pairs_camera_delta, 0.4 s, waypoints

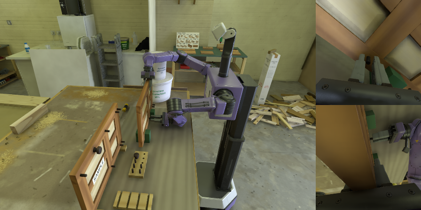R -73 -116 1336, -4 99 15, 99 5 -9, 28. L -41 100 1390, -100 -6 7, 9 -87 48, 20. Base. Camera 866, 0 -86 -51

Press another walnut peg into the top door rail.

R: position x=-3 y=+11 z=+6 rotation rx=-0.5 ry=+0.1 rz=-0.2 grip=-10 | L: position x=+23 y=+0 z=-21 rotation rx=+0.4 ry=+2.3 rz=-10.2 | base forward=+0 left=+0 turn_left=+0.0
